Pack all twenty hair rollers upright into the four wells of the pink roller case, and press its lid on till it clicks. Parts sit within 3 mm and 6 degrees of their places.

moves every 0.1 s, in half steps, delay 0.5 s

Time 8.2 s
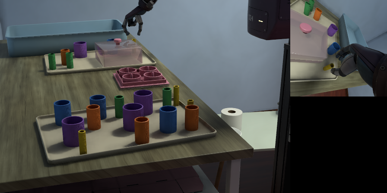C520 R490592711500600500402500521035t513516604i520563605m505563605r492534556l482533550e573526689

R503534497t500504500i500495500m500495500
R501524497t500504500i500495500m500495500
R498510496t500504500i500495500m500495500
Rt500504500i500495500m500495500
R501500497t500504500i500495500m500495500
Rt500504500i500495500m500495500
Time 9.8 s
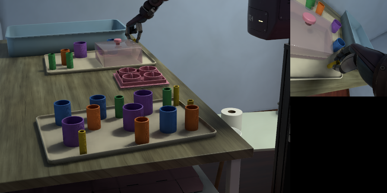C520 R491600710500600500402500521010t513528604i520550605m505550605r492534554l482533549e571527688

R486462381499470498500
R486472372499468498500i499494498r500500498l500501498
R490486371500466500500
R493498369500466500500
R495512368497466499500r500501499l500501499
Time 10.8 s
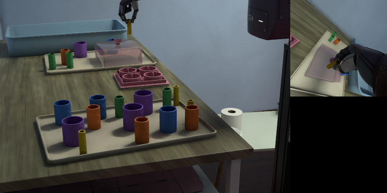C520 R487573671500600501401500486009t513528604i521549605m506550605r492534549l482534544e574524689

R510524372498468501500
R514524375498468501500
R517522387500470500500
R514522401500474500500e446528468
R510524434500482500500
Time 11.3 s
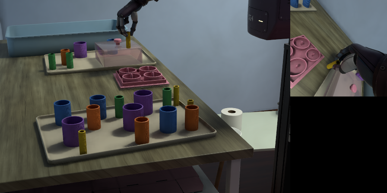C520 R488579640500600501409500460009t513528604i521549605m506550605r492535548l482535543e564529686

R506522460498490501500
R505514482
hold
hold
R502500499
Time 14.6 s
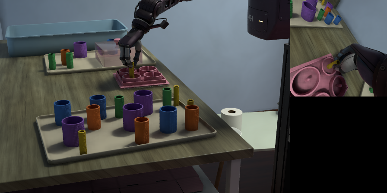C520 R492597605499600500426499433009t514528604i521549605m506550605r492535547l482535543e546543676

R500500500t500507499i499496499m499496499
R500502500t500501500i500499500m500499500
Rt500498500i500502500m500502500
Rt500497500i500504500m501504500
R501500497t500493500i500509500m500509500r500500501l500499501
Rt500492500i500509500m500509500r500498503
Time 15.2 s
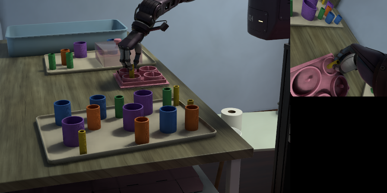C520 R492598605499600500426499433009t514528604i521549605m506550605r492535547l482535543e546544676

Rt499495500i499506500m500506500r500499505l500498504
Rm500502500l500499503
Rr500500502l501499505
Rr500500502
R502494499t500495500i500505500m499505500
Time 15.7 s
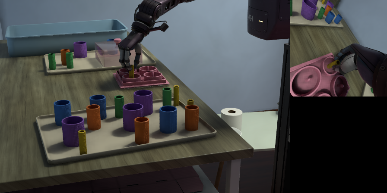C520 R492599605499600500426499433018t514524605i521554606m506554605r492535547l482535543e546544676

R501472497t500492500i500508500m499508500r500500502l500500501
R500450487l500500501
R497450444500496500500m500503500r500500502
R493466398502492499500t500499500
R489486369502490499500e415532414
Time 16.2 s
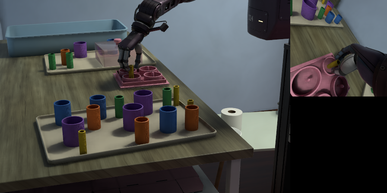C520 R492599605499600500426499433029t513518605i520560606m506560605r492534553l482533549e546544676

R488498363500490500500e418530401
R492502361500490500500e425526393
R492500361500490500500
R492500361500490500500
R492502361498492501500
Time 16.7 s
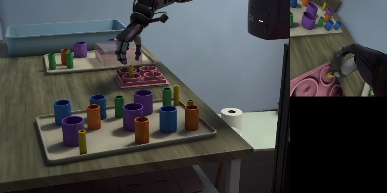C520 R491589591499600501428500430044t513511605i520568606m505567605r492534555l482533550e533547665

R492502372498492501500
R493504389498492501500
R496510418498494501500
R497514451
R499510478
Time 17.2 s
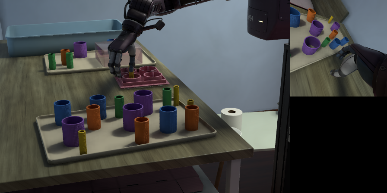C520 R488590554500600501435501424044t513511605i520568606m505567605r492534556l482533550e517552633

hold
hold
hold
hold
hold
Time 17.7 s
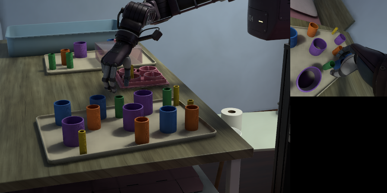C520 R486592532501600500439501421044t513511605i520568606m505567605r492534556l482533550e514554616

hold
R502510499t500505500i500495500m500495500
R500524500
R500532500t500505500i500495500m500495500
R502534499t500505500i500494500m500495500
R502524499t500505500i500494500m500495500
R502512499t500505500i500494500m500494500
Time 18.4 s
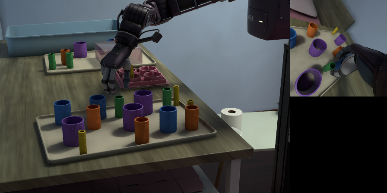C520 R486592532500600500439500421044t513511605i520568606m505567605r492534556l482533550e514554616

Rt500505500i500494500m500494500e498494501
Rt500505500i500494500m500494500
Rt500500499i500494500m500497500
Rt500505499i500498499m500498499
Rt501511497i499497498m500497498r500500498l500500498
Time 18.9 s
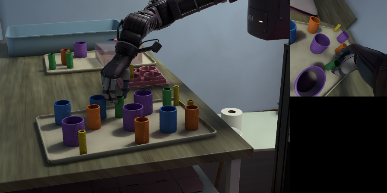C520 R485600532500600500439500421027t513519605i520558606m505558606r492534556l482533550e516558616

Rt501516496i499496498m500495497
R502496499t501514496i499495498r500500497l501500498
R503474503t501513497i499493498m500494498l501501498
R505450515r500500498
R507448558500502500500t501512497r500500498l500500498
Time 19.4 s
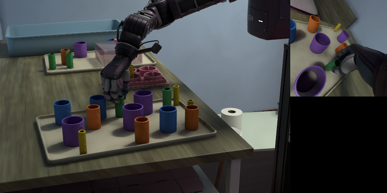C520 R485600532500600500439500421021t513520605i520553606m505554606r492534556l482533550e516557616

R510458603500506500500
R512466628502510499500r499500498l500500498
R514472632502510499500
R514474632502508499500r500500498l500500498e543468623
R514474632502508499500
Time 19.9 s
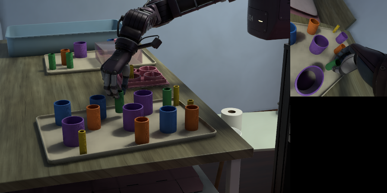C520 R486593535500600500439500421019t513523604i520554605m505555605r492534552l483534547e515554622

R513472630500510500500
R513474630501510497500r500501499l500501499
R512478622501508497500
R511482607502506499500
R507494578502506499500
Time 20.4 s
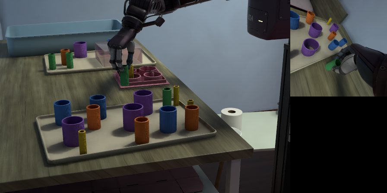C520 R488585569499600500433500426019t513523604i520554605m505554605r492534549l482533544e524548653

R504504548r499501499l500501500
R502506523500502500500
hold
hold
hold
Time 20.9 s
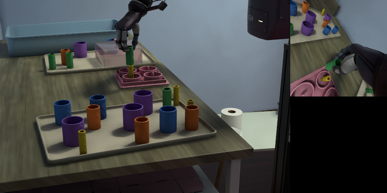C520 R491580598500600500428500431019t513523604i520554605m505554605r492535548l482534543e540540672

hold
hold
hold
R501502497
R501506497501500502500
R502510499500500504500
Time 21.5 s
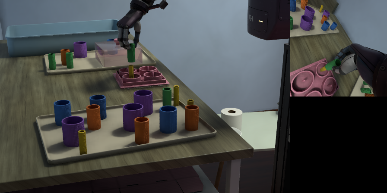C520 R491580605500600500426500432019t513523604i520554605m505554605r491536547l482535543e545539677

R502512499
R502512499499500503500
R501512497
R501510497
R501510497
R502510499
R502512499
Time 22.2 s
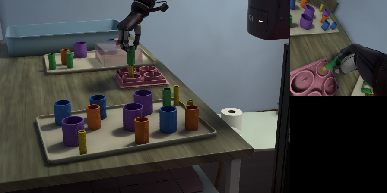C520 R492583605498600500426498432019t513523604i520554605m505554605r491536547l482535543e546539677

R502512499
R501510497
R501510497
R501512497t502513497
R502512499
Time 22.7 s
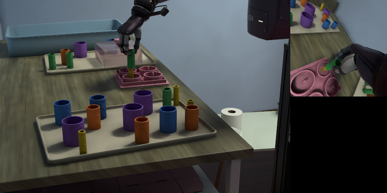C520 R492586605497600500426498432019t513523604i520554605m505554605r491536547l482535543e546540677

R502510499
R502510499
R501510497
R501512497
R501512497
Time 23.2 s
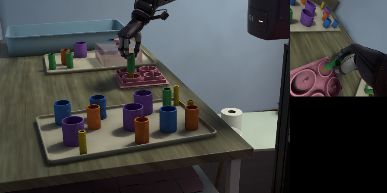C520 R492589605497600500426498432019t513523605i520554605m505554605r491536547l482535543e546541677

R502510499
R502510499
R502512499
R501512497
R499510498
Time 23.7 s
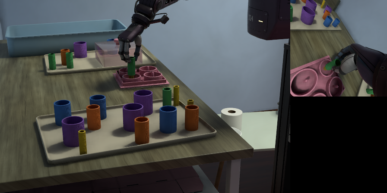C520 R492592605497600500426498432019t513523605i520554605m505554605r491536547l482535543e546542677

R501510497
R502510499
R502512499
R501510497
R501504497
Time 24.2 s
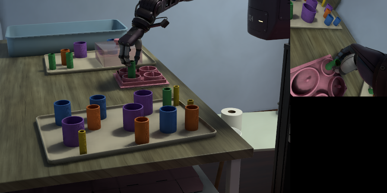C520 R492596605497600500426498432019t513523605i520554605m505554605r491536547l482535543e546543676

hold
hold
hold
R501502497t501508498i499496499m500496498
Rt500501500i500499500m500499500
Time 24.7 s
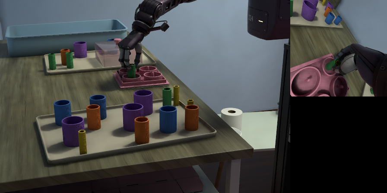C520 R492598605497600500426498432019t513523605i520554605m505554605r491536547l482535543e546544676

R502502499t500498500i500502500m500502500
Rt500497500i500504500m500504500
Rt500493500i500509500m500508500r500500501l500500501
R501500497t500493500i500509500m500508500r500499504l500500502
Rt499496500i500506500r500499503l501498504
Ri500502500r500499505l500499503
Rl501498503
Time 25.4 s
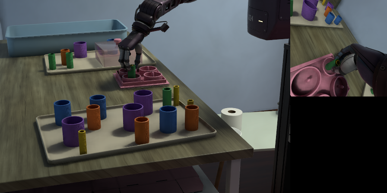C520 R492598605497600500426498432024t513520605i520556605m505557605r491536547l482535543e546544676

Rr500499504l501499503
R501496497t500495500i500505500m500505500r500500502
R501474497t500492500i500508500m500508500
R498454490r500500501l500500501
R491452456
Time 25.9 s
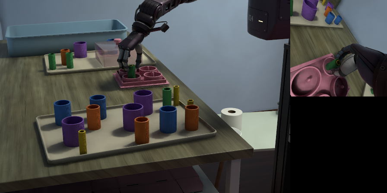C520 R492599605497600500426498432038t513514605i520564606m505564605r491534552l482534547e546544676

R481462414e437514448
R473480387501500497500e419526423
R470494375e416528406
R472500375
R473500374
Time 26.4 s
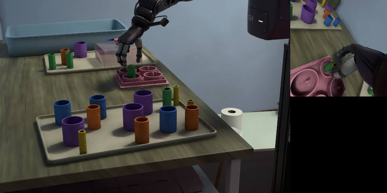C520 R491591601497600499426497432053t512507605i520572606m505572605r491534556l482533550e543544674

R473500374500500500500
R473502374
R472502375
R473502372
R472502375
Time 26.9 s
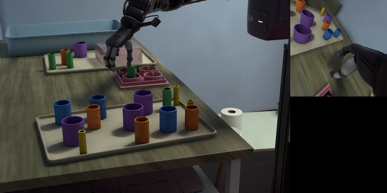C520 R483589570499600500426499432053t512507605i520572606m505572605r491534556l482533550e523550649

R472502376500500500500e492488372
R476502388e502480385
R478502404
R485508432
R492514458
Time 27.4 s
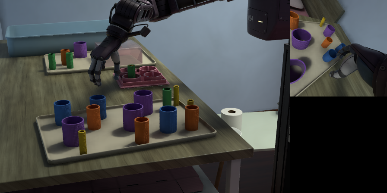C520 R476590539500600500426500432053t512507605i520572606m505572605r491534556l482533550e514553623

R495510480
R499504494
hold
hold
hold
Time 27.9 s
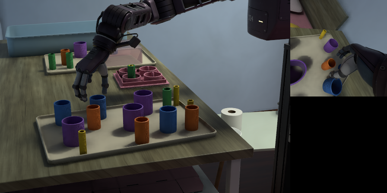C520 R470591514501600501427501432053t512507605i520572606m505572605r491534556l482533550e516549591

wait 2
R501512502t500504500i500496500m500495500
R500524504
R499532503t500504500i500496500m500495500
R500532500t500504500i500495500m500495500
R504524498i500495500m500495500
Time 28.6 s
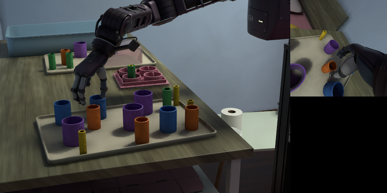C520 R470592513500600500427500432053t512507605i520572606m505572605r491534556l482533550e516549590

R502512499t500504500i500495500m500495500
Rt500504500i500494500m500495500
Rt500504500i500494500m500495500
Rt500505500i500494500m500495500
Rt500501500m500494500
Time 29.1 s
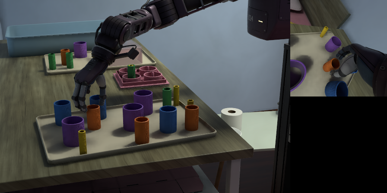C520 R470598514500600500426500432043t513511605i520567606m505566605r491534556l482533550e517552590

Rt500503499i499498499m500499499
Rt501508499i499496499m500498499r500500499l500500499
R502496499t501514497i499495499m500497498r500500497l501500498
R503472501t501514497i499494499m500495498
R504444505t501514497i499492498m500494498l501500498
